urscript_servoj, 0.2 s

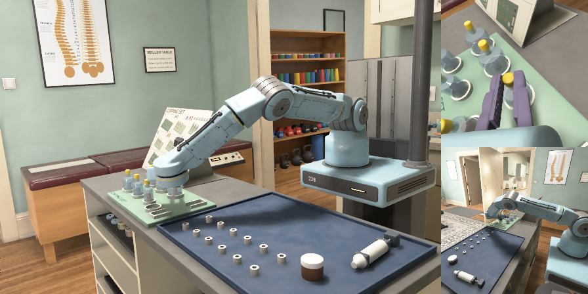R joints -10 73 -33 64 -63 98 -84, 622 -217 92, -47 -83 -31, -87 50 -1, 14. Torso joints 520. Base. Camera 1108 763 373, -55 -81 -18, -82 57 -6
servoj([-0.1754, 1.2744, -0.5781, 1.1177, -1.1068, 1.7021, -1.4622])
rq_move(207)
set_torso([0.520])
set_base([0.000, 0.000, 0.0000])

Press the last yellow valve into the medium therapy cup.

servoj([-0.1753, 1.2717, -0.5766, 1.1216, -1.1054, 1.7014, -1.4658])
rq_move(170)
